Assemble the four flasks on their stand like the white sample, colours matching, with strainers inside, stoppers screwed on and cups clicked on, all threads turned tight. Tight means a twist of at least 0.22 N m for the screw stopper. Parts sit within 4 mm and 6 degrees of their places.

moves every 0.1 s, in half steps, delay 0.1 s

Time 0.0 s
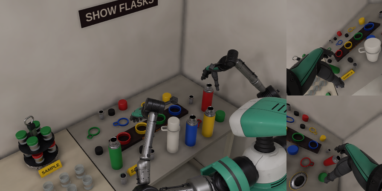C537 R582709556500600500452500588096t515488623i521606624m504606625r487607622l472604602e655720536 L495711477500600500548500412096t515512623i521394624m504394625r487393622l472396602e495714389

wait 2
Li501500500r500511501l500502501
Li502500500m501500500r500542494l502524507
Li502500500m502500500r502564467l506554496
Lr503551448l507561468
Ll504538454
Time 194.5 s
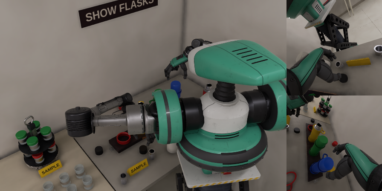C537 R539709574500600501400500503076t515501624i524592626m506593625r490540566l478539559e628667524 L492746489500600500417500555054t515487624i524419626m506418625r490460566l479461560e437666439

L530516496500540500500e506498562
L528516495500538500500e510496563
L526516497500534500500
L522518496500530500500
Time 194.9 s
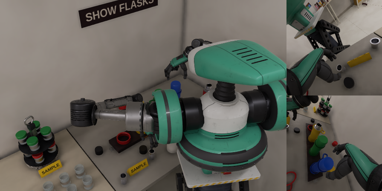C537 R539710574500600501400500503076t515501624i524592626m506593625r490540566l478539559e628667524 L498749488500600500436500577054t515487624i524419626m506418625r490460566l479461560e438666451

L517518498500524500500
L511516499500516500500
L506510500
hold
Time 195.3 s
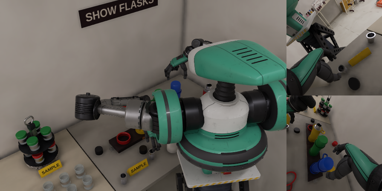C537 R539710574500600501400500503076t515501624i524592626m506593625r490540566l478539559e628667524 L502753487500600500451500587054t515487624i524419626m506418625r490460566l479461560e440667459

hold
L498508499
L498520499t500498500i500503500m500503500
L500532500t500496500i500502500m500501500
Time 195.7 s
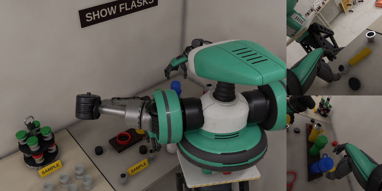C537 R539709574500600501400500503076t515501624i524592626m506593625r490540566l478539559e628667524 L502754487500600500451500587054t515487624i524419626m506418625r490460566l479461560e440668460

L500540500t500491499i500504499m500503499r500500498l500500498
L500538500498502499500t500498500i500501500m500501500r499500500l501500500
L500532500t500499500i500503500m500502500
L500520500501500498500t500497500i500505500m500504500r500500501l500500501
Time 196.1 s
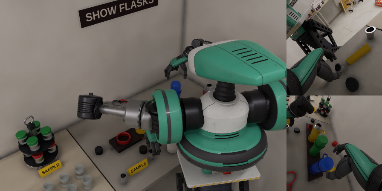C537 R539710574500600501400500503076t515501624i524592626m506593625r490540566l478539559e628667524 L502762487500600499451501587044t515481624i524422625m506421625r490460565l479461559e442670463

L501512498m500504500
Lt500496500i500505500m500504500
L500500500t500497500i500505500m500504500
Lt500497500i500505500m500504500
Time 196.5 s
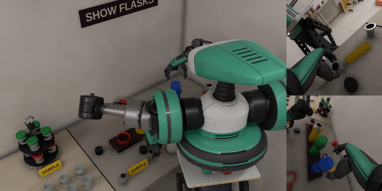C537 R539709574500600501400500503076t515501624i524592626m506593625r490540566l478539559e628667524 L502765487501600499451501587037t515478624i524428625m506426625r490460566l479461560e442671464

Lt500497500i500505500m500504500
Lt500497500i500505500m500504500
Lt500501500i500501500m500504500
Lm500504501
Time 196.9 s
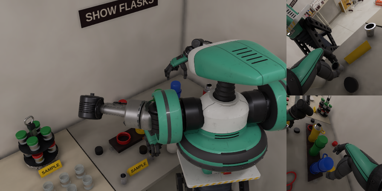C537 R539710574500600501400500503076t515501624i524592626m506593625r490540566l478539559e628667524 L502765487501600499451501587030t515477624i524433626m506431625r490460566l479461560e442671464

Li500499500m500504501
Lm500505500
Lt500498500i500502500m500501499
L500498500t500492499i499504499m500502499r500500498l500500498
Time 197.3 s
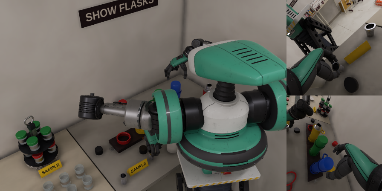C537 R539710574500600501400500503076t515501624i524592626m506593625r490540566l478539559e628667524 L502765487501600499451501587030t515479624i524432626m506435626r490460566l479461560e442671464

L500488500t500493499m500501499r500500497
L501474498m500503499l501500497
L501456498t500493499i500504499r500500497
L500440500t500492499m500504499r500500497l501499498
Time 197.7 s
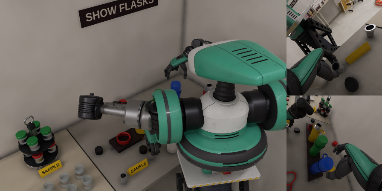C537 R539710574500600501400500503076t515501624i524592626m506593625r490540566l478539559e628667524 L502762487501600499452501587028t515477624i523434625m506434625r490460564l479461558e441671463

L499422504r500500497l500500498e491472479
L497414510499496502500t501491498i499505499m500504499r500500497l500500498
L495416526499488502500t501490498i499506499r500500497l500500498
L490422543500482500500t501489497m500505498l501499498
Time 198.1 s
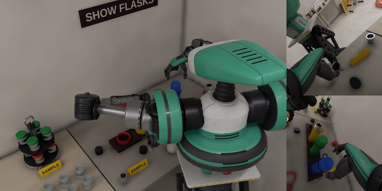C537 R539710574500600501400500503076t515501624i524592626m506593625r490540566l478539559e628667524 L501745489500600500450500586027t515476624i524434625m506435625r490460560l479460555e439665457

L483426562500476500500r500499498l500499498
L480428571498470499500l500499498
L481428578498468499500i499507498r499499498
L480428580500468500500
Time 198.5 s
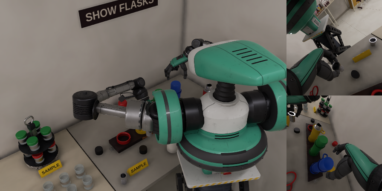C537 R539709574500600501400500503076t515501624i524592626m506593625r490540566l478539559e628667524 L498732500500600500437500577026t515476624i524434626m506435625r490459558l479459552e439662457

L481428578502468501500e511474520
L481428578500466500500t502489498r500498499l500499499
L481430578500466500500
L481440576499468502500
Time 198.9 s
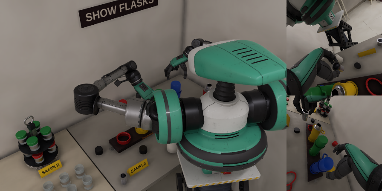C537 R539709574500600501400500503076t515501624i524592626m506593625r490540566l478539559e628667524 L494716516500600499420501560026t515476624i524434625m506435625r490459556l478459551e441658461

L481458569501472502500
L483480562502476501500
L487500548502480501500
L492512535500484500500
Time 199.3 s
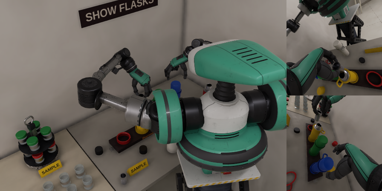C537 R539710574500600501400500503076t515501624i524592626m506593625r490540566l478539559e628667524 L490708532500600499409500541026t515476624i524434625m506436625r490457556l478458551e444656468

L495512517
L498504506
L500500500502500501500
Le501490498
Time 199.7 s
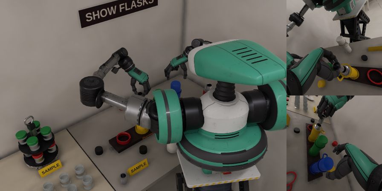C537 R539710574500600501400500503076t515501624i524592626m506593625r490540566l478539559e628667524 L489709536500600499407500536026t515476624i524434625m506436625r490457556l478458551e444656470

hold
hold
hold
L500504500498500499500
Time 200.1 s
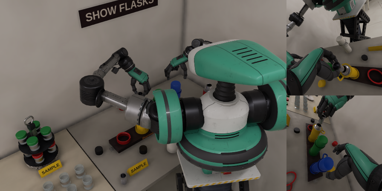C537 R539710574500600501400500503076t515501624i524592626m506593625r490540566l478539559e628667524 L489709536500600500407500536026t515476624i524434625m506436625r490457556l478458551e444655469

L499508502494500498500
L501516504492500498500
L501524504492500498500
L499532502
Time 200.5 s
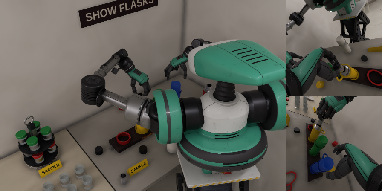C537 R539710574500600501400500503076t515501624i524592626m506593625r490540566l478539559e628667524 L489712536501600496407502536026t515476624i524434625m506436625r490457556l478458551e445655471

L500538500
L500540500
L500538500
L500532500
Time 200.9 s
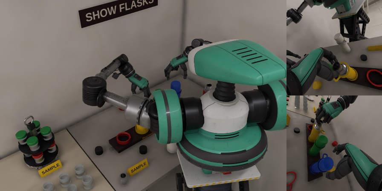C537 R539710574500600501400500503076t515501624i524592626m506593625r490540566l478539559e628667524 L489721536501600494407503536026t515476624i524434625m506436625r490457556l478458551e446659473

L500524500
L500514500
L500508500
Lt500488498m500503500
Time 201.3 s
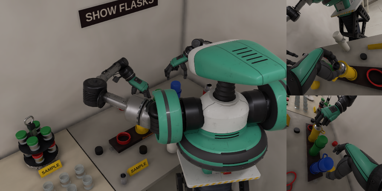C537 R539709574500600501400500503076t515501624i524592626m506593625r490540566l478539559e628667524 L489724536501600495407503536026t516476624i524434625m506436624r490457556l478458551e446660473

L498508499
hold
hold
Lt500494499i500503499m500501500
L498508499500502500500t501500500i500500501m500501500
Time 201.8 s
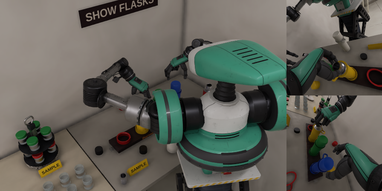C537 R539709574500600501400500503076t515501624i524592626m506593625r490540566l478539559e628667524 L489724536502600495407503536026t515476624i524435625m506436624r490457556l478458551e446660473

Lt500501500i500499500m500499500
L498504499
L498496499i500499500m500498501
L498484499499498502500t500501500i500498500m500497501
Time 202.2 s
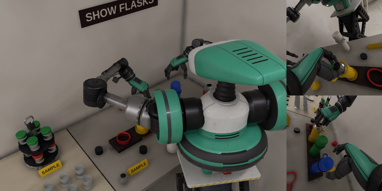C537 R539709574500600501400500503076t515501624i524592626m506593625r490540566l478539559e628667524 L489724536502600495407504537029t515479625i524433625m506436623r490457556l478458551e446660473

L500468500t500507500i500491500m500489501r500501502l500501501
Re500502500 L501460498t500512500i500486500m500485501r500503503l501503503e499482496
L501462498501500504500t500510500i500487500m500486501r500502506l500501504
L501470498502500507500t500505500r500501504l500501503
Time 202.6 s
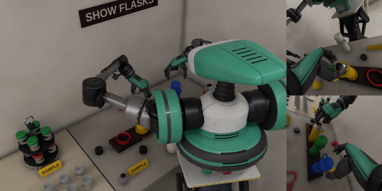C537 R539709574500600501400500503076t515501624i524592626m506593625r490540566l478539559e628667524 L489719537501600495407503536044t515484625i524425626m506426625r490459557l478459552e446658473

L502482501m500496500r500500503l500499504
L500492500r500500502l501501504
Lr500500502l501501504
Lr500500502
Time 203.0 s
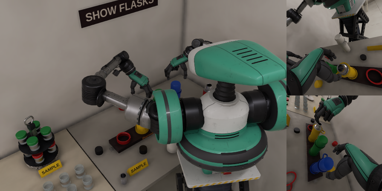C537 R539709574500600501400500503076t515501624i524592626m506593625r490540566l478539559e628667524 L489715536498600496407500536057t515489625i524418626m506417625r490460562l478460557e446656472

Lr500500502 B500500501
Lr500500502 B498499510
Lr500500502 B494497527
B490496545
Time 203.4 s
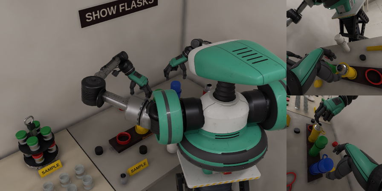C537 R537710574500600501400500501076t515501624i524592626m506593625r490540566l478539559e628667524 L488715535499600496406500534057t515489625i524418626m506417625r490460565l479461559e446656471

B488495558
B487494562
B488494559
B490495548
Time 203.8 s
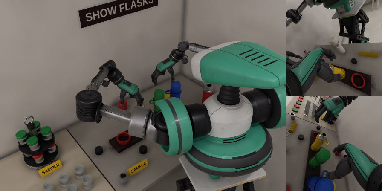C537 R518709562500600501401500485076t515501624i524592626m506593625r490540566l478539559e617667529 L476715516499600496402500518057t515489625i524418626m506417625r490460566l479461559e445657448

B494497531
B498499515
B502501515
B505501530
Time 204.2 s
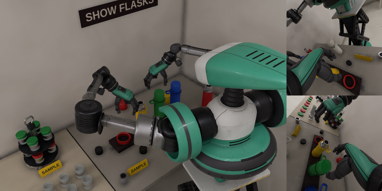C537 R510709556500600501403500476076t515501624i524592626m506593625r490540566l478539559e609667532 L471715506500600496400500510057t515489625i524418626m506417625r490460566l479461559e446657432

B508502548
B511502559
B511502562
B510502557
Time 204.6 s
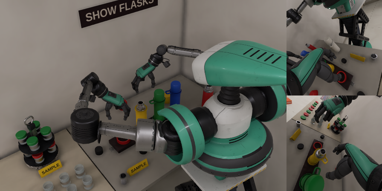C537 R491709549499600501407500463076t515501624i524592626m506593625r490540566l478539559e596667538 L460715495500600496400500496057t515489625i524418626m506417625r490460566l479461559e446657421

B507502544
L504498499 B504501526
hold
hold
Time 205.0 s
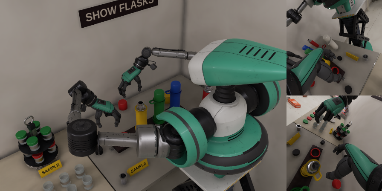C537 R477710542500600501412500453076t515501624i524592626m506593625r490540566l478539559e580667543 L452715485501600496401500485057t515489625i524418626m506417625r490460566l479461559e447657407

hold
hold
hold
hold
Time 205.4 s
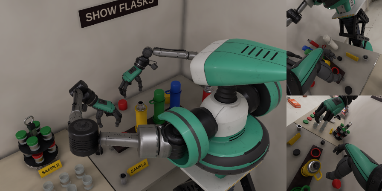C537 R478709542499600501411500454076t515501624i524592626m506593625r490540566l478539559e580667543 L453715485501600496401500485057t515489625i524418626m506417625r490460566l479461559e447657407

hold
hold
hold
R506504487498502499500t500506500i499496500m500495500
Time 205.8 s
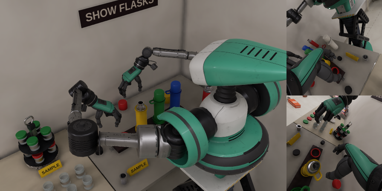C537 R478710542499600501411500454076t515501624i524592626m506593625r490540566l478539559e580667543 L453715485501600496401500485057t515489625i524418626m506417625r490460566l479461559e447657407

R508510471495504496500
R513516452491506495500t500506500i500496500m500495500
R517522436489506495500i500496500m500496500
R523536423487508494500t500506500i500497500r500500499
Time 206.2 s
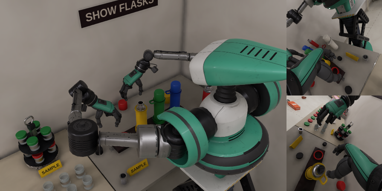C537 R480712535502600496410500456066t515507624i524588626m506587625r490540566l478539559e582668543 L453715485501600496401500485057t515489625i524418626m506417625r490460566l479461559e447657407

R527548418487508494500t500501500i500499500r500501500e521518506
R526566420487508494500t500505500i500498500m500498500e518524503
R521578429487508494500t500499500i500499500m501500500r500500501e513532499
R518588432487508494500e507540496
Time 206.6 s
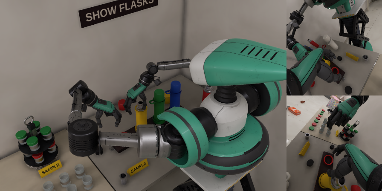C537 R485723518505599487408500462059t515511624i524585626m506585625r490541566l478539559e587672544 L453715485501600496401500485057t515489625i524418626m506417625r490460566l479461559e447656407

R517592438489506495500m500501500e504542493
R517594445490506497500e503544490
R516594450490506497500t500499500e501546488
R513590460492504498500e497544487
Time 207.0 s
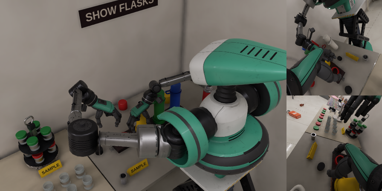C537 R489745504508597478406500467061t515509624i524585626m506585625r490540566l478539559e588683542 L453715485501600496401500485057t515489625i524418626m506417625r490460566l479461559e447656407

R509580475496502499500
R503564488
R501546496
R501526498500500500500
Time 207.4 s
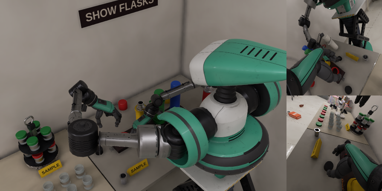C537 R490758501508597476405500468061t515509624i524585626m506585625r490540566l478539559e587689540 L453715485501600496401500485057t515489625i524418626m506417625r490460566l479461559e447657407

hold
hold
hold
hold
R500506500
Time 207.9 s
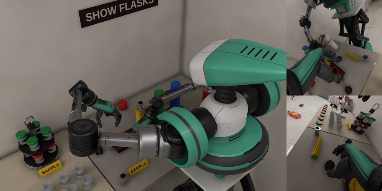C537 R490761501508597476405500468061t515509624i524585626m506585625r490540566l478539559e587691539 L453715485501600496401500485057t515489625i524418626m506417625r490460566l479461559e447657407

R502514501t500502500i500498500m500498500
R502524501t500505500r500500499
R501530504t500502500
R499536502t500504500i500498500m500498500
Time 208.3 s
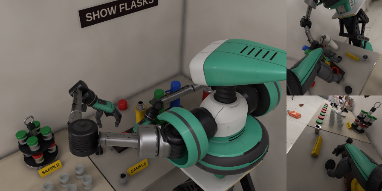C537 R490764501508597476405500467057t515511624i524583626m506584625r490540566l478539559e587692539 L453715485501600496401500485057t515489625i524418626m506417625r490460566l479461559e447657407

R500538500t500502500i500498500m500497500
R500532500500502500500t500504500i500495500m500495500
R500526500t500504500i500495500m500495500
R500516500t500504500i500495500m500495500
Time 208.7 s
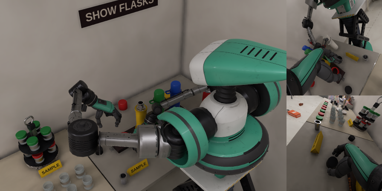C537 R490772501508597476405500468048t515515624i523579626m506579625r490540566l478539559e586697536 L453715485501600496401500485057t515489625i524418626m506417625r490460566l479461559e447657407

Rt500504500i500495500m500495500
R500502500t500504500i500495500m500495500
R500500500t500504500i500494500m500495500
Rt500504500i500494500m500495500
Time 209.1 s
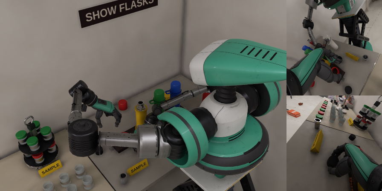C537 R490773501508597476405500468038t515519624i524573626m506573625r490540566l478539559e585698536 L453715485501600496401500485057t515489625i524418626m506417625r490460566l479461559e447657407

Rt500499500i500499500m500495500
Rt500510499i500495499m500496499 Lt500503500i500497500m500497500
Rt501521495i499491498m500492497r500500497l501500498 L498500508498496499500t500509500i500491500m500491500
R500498500t502527493i499489497m500491496 L493502517496490499500t500513500i500487500m500487500
R500486500t502524493m500490496r500500497l501500497e498488506 L490504528492482498500
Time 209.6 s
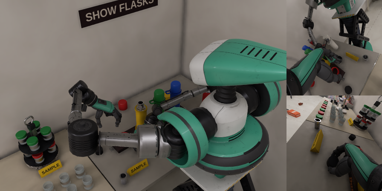C537 R490773501508597476405500468035t515520624i524571626m506571626r490540565l479539559e585698536 L453715485501600495401500484064t515492625i524414626m506414625r490460566l479461559e447657408

R500472500t502525493i498486496m500487495r500500497e501480511 L485506539490476497500
R500452500t502525493l500500498e506472516 L480508549486470496500
R501434502t502526493i498485497m500486496r500500497l500500498e507468519 L481510553486466496500
R500412506500496500500e509458521 L483512553485464496500
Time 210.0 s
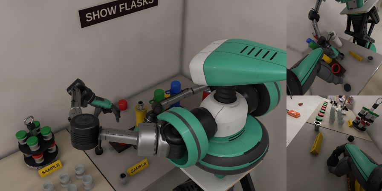C537 R490768501508597476405500468034t515522624i524571625m506571625r490540561l479540556e586694538 L450716493504599488405501469084t515503625i524404626m506404625r490460566l479461559e447657416

R499396512498494499500t502529491i498485496m500486495r500501497l500501498e509454521 L483510553487464494500
R499392527498488499500i498485496l500501498e505456518 L484512552488464492500
R498394539500482500500t503529491r500501498l500501498e503460513 L486514550488464492500
R497396549500480500500m499486495r500501498l500501498e495462509 L491514547488464492500
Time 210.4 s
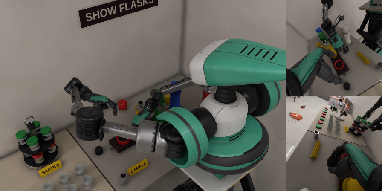C537 R490748504509597476407500464034t515521624i524570626m506571625r490541558l479540553e588685542 L447719503513597480416500445084t515503625i524404626m506404625r490460566l479461559e449659427

R496396551500478500500e490462506 L496514546488464491500e509524534
R497402555499476498500e481464503 L500516544491464489500
R496406559501474498500r499501499e471464498 L503518540491464489500
R495420565500472500500e465468492 L508518538491464489500e505526512
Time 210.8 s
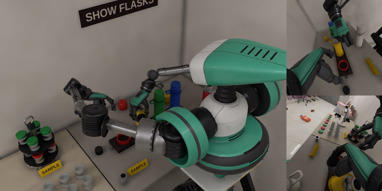C537 R489727515512597478413500450033t515522624i524570626m506571625r490541556l478541551e586677544 L446722513526594477434500425084t515503625i524404626m506404625r490460566l479461559e451663435

R495436565500472500500 L513520535491464487500
R495466563500472500500 L519522530494464486500
R496486561500472500500 L521522529494464486500
R498506551501478498500 L526522526495464486500e494524478
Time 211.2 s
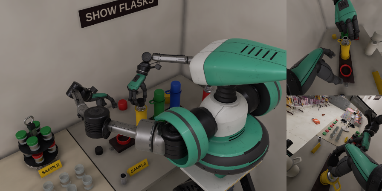C537 R489713528516597481425500434033t515522624i524570626m506571625r490542556l478541551e578672541 L449726521540589479455499411084t515503625i524404626m506404625r490460566l479461559e452668437

R498516537501484498500 L531524523495464486500
R501514521 L536524520498462485500
L541524517498464485500
R502500501502500501500 L545526517498464485500
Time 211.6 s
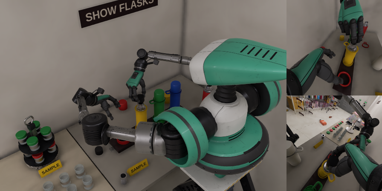C537 R488715536519597482434500425033t515522624i524570626m506571625r490542556l478541551e571671537 L456731526553584488480499402084t515503625i524404626m506404625r490460566l479461559e451672432

L548528515500464485500
L553530512500464484500
L551530510502464484500e493506471
L549530509502466486500
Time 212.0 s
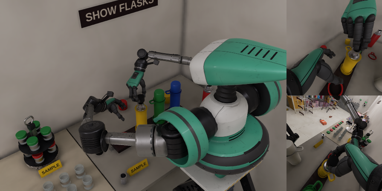C537 R489715537519597483434500425033t515522624i524570626m506571625r490542556l478541551e571671537 L466737530564577503506499400084t515503625i524404626m506404625r490460566l479461559e449675425

L543528510503470488500
L536528506503478490500
L526528503502484492500
L514518502
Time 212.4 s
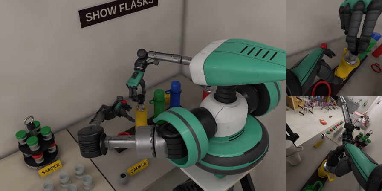C537 R489715537519597483434500425033t515522624i524570626m506571625r490542556l478541551e571671537 L476743532568570519528499404084t515503625i524404626m506404625r490460566l479461559e449677422

hold
hold
hold
Rt504533489i497482495m500484494r500501500 L506504502
Rt504534488 L514512504
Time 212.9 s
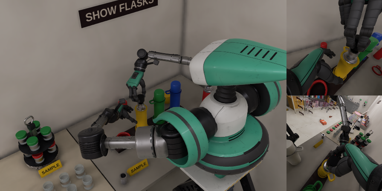C537 R489715537519597483434500425033t515522624i524570626m506571625r490542556l478541551e571671538 L477745532569570521530499405084t515503625i524404626m506404625r490460566l479461559e449678422

R500502500 L523520506
R500506500499500502500 L526526509
R500514500 L530530510
R500518500499500502500 L533532509t500499500i500502500m500503500
